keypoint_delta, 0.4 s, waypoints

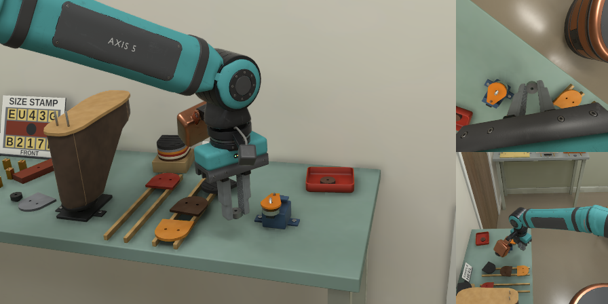R -19 466 835, 0 100 0, -86 1 -51, 21. Camera 534, -3 40 92, 100 7 0

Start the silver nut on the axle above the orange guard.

R548469523467500498531499500
